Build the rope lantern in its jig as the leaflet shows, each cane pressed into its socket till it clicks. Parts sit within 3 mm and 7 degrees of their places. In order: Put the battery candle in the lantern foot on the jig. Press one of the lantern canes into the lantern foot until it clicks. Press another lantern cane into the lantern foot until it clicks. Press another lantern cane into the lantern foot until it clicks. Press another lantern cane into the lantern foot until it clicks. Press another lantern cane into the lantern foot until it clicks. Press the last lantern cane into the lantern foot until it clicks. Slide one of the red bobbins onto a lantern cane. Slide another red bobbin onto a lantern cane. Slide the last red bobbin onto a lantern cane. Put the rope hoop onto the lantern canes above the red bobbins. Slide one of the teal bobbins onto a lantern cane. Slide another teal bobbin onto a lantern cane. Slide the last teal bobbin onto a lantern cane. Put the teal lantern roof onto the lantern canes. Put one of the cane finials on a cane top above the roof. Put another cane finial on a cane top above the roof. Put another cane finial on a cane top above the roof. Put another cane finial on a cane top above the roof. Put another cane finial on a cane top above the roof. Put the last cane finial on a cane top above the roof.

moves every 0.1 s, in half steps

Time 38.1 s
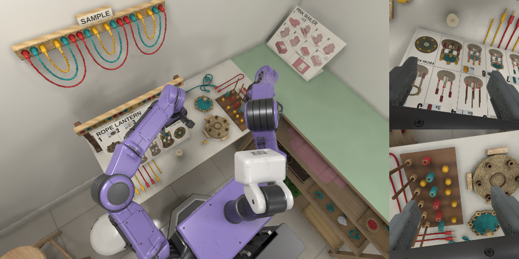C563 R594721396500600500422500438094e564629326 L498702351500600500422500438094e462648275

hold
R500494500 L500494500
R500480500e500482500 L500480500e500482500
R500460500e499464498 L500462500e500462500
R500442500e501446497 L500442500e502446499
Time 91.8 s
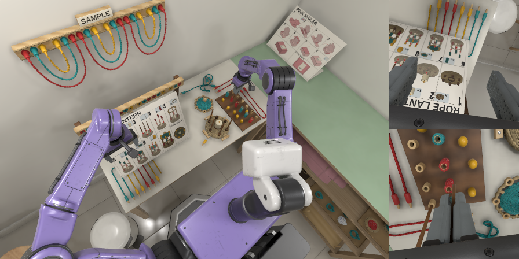C563 R584743430500600501418501443007e587635364 L454687317500600500422500438094e438636235

R393496374
R394506377
R401514383
R419516404
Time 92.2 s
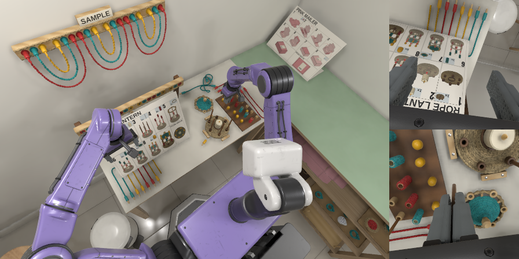C563 R569743412500600501418501443006e577626355 L454687317500600500422500438094e438636235

R439514429
R463510458
hold
R493502492
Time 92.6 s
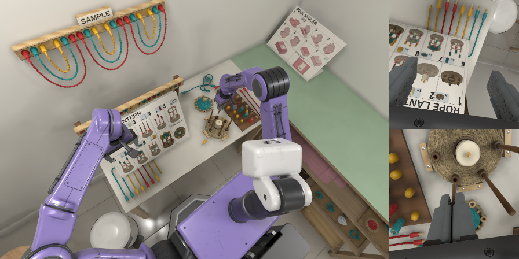C563 R561744403500600500418500443006e573625351 L454687317500600500422500438094e438636235

hold
hold
hold
R502510499
R502522499
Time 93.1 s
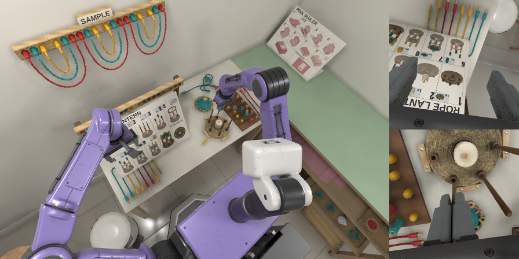C563 R561745403500600500418500443006e573625351 L454687317500600500422500438094e438636235

R502538499
R502546499
R500546500
R500546500
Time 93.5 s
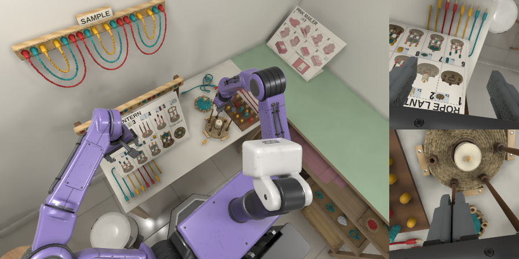C563 R561751403500600500418500443006e572628354 L454687317500600500422500438094e438636235

R500542500
R500542500
R500538500
R502542499
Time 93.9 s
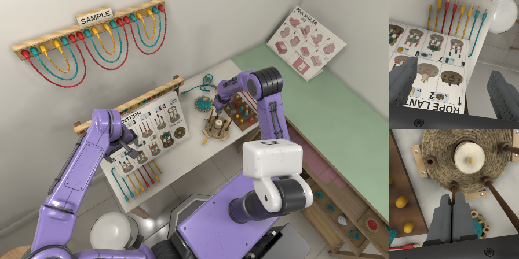C563 R561754403500600501418500443007e571631357 L455687316500600500422500438094e438636235

R502542499
hold
hold
hold
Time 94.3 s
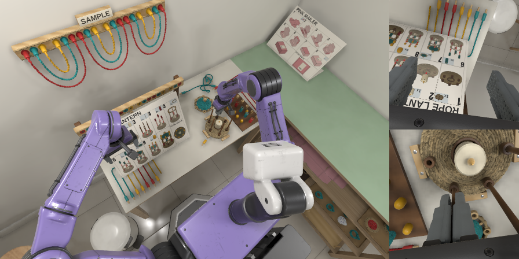C563 R561756403500600501418501443006e571632358 L454687316500600500422500438094e438636235

hold
R500520500
R499512498
R499502498
R499494498
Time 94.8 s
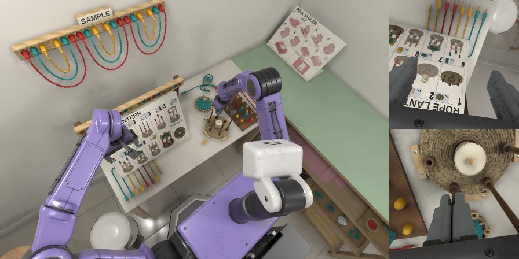C563 R561756403500600501418500443006e571632357 L455687316500600500422500438094e438637235

R499492498
hold
hold
hold
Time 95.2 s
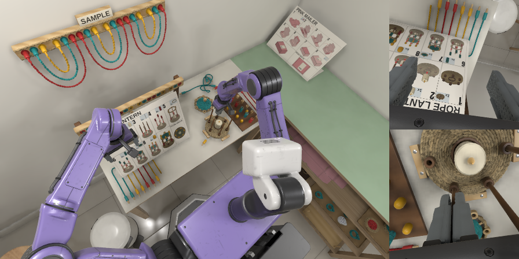C563 R561756403500600501418500443006e571631357 L454687317500600500422500438094e438636235

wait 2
R499500498
R499504498498500501516
R499504498
hold
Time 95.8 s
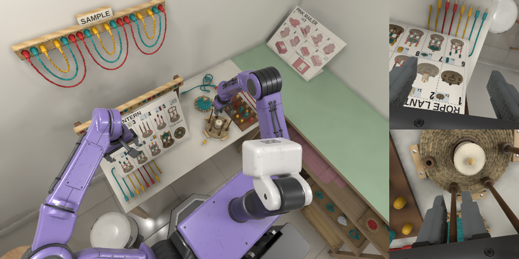C563 R561756403500600501418500443022e571631357 L454687317500600500422500438094e438636235

hold
R500500500
R500488500
R500470500
R502436499
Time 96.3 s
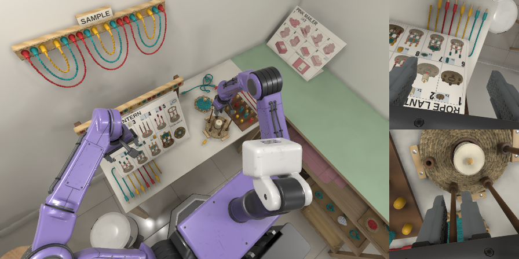C563 R561755403500600500418500443022e572630357 L454687317500600500422500438094e438636235

R502404499e507446446
R503374501
R505364507
R522384537
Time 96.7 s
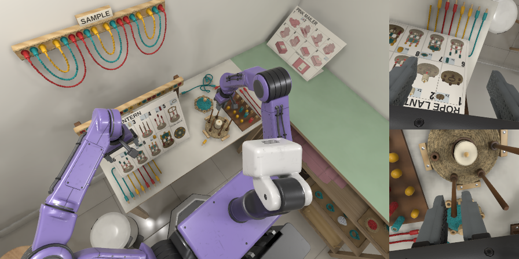C563 R561739403500600500418500443022e573622348 L454687317500600500422500438094e438636235

R543420569
R562462603
R574494624
R582512632
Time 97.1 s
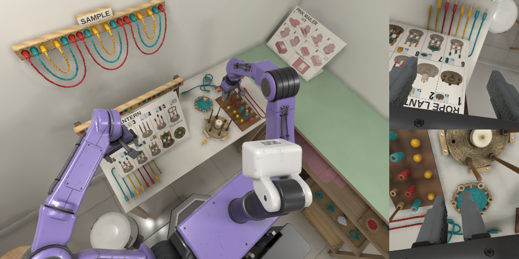C563 R568729415500600500418499443022e579622350 L454687316500600500422500438094e438636235

R582518634
R584520633
R582520632
R580520628
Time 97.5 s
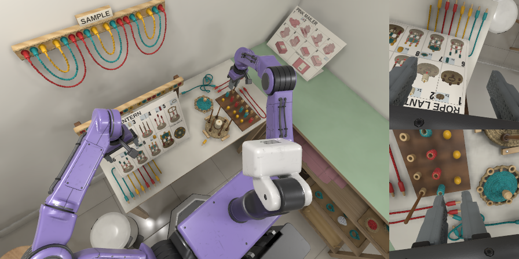C563 R580732434500600499418499443022e586634363 L454687317500600500422500438094e438636234

R575520621
R563516598
R546512572
R527506543
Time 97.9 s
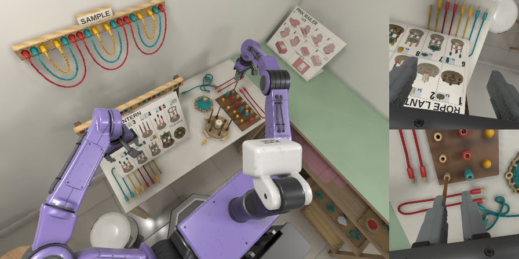C563 R590735450500600499418499443022e591649372 L455687317500600500422500438094e438636235

R515502522
hold
hold
hold
